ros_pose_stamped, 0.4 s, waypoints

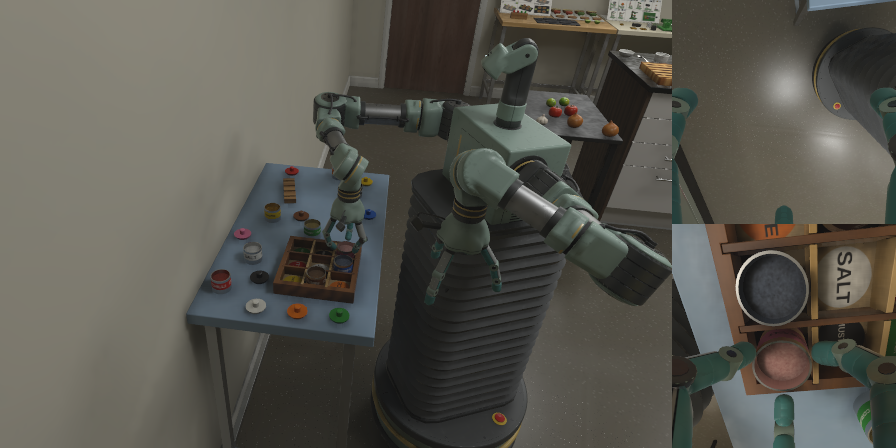R 413 -57 67, 0 0 -100, 50 -87 0, 52, tips 0 -34 146, 30 17 146, -29 17 146. L 329 354 265, 0 0 -100, 0 -100 0, 142, tips 0 82 147, 71 -41 147, -71 -41 147. Base. Camera 795 1010 908, -26 -78 -57, -96 29 4
right_pose: {position: {x: 0.4133, y: -0.0572, z: 0.0666}, orientation: {x: -0.966, y: -0.259, z: -0.001, w: 0.001}}
right_gripper: {position: 0.0522}
right_thumb: {thumb_x: 0.0000, thumb_y: -0.0342, thumb_z: 0.1461}
right_index: {index_x: 0.0297, index_y: 0.0167, index_z: 0.1463}
right_middle: {middle_x: -0.0294, middle_y: 0.0172, middle_z: 0.1462}
left_pose: {position: {x: 0.3294, y: 0.3536, z: 0.2647}, orientation: {x: 1.000, y: 0.000, z: -0.001, w: 0.000}}
left_gripper: {position: 0.1421}
left_thumb: {thumb_x: 0.0000, thumb_y: 0.0820, thumb_z: 0.1466}
left_index: {index_x: 0.0711, index_y: -0.0410, index_z: 0.1465}
left_middle: {middle_x: -0.0711, middle_y: -0.0410, middle_z: 0.1465}
base: {forward: 0.0000, left: 0.0000, turn_left: 0.000}

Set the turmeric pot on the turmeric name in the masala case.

right_pose: {position: {x: 0.4891, y: -0.1833, z: 0.0848}, orientation: {x: -0.987, y: -0.159, z: -0.003, w: -0.002}}
right_gripper: {position: 0.0600}
right_thumb: {thumb_x: 0.0000, thumb_y: -0.0379, thumb_z: 0.1461}
right_index: {index_x: 0.0327, index_y: 0.0193, index_z: 0.1462}
right_middle: {middle_x: -0.0327, middle_y: 0.0185, middle_z: 0.1462}
left_pose: {position: {x: 0.3290, y: 0.3533, z: 0.2650}, orientation: {x: 1.000, y: 0.000, z: -0.001, w: 0.000}}
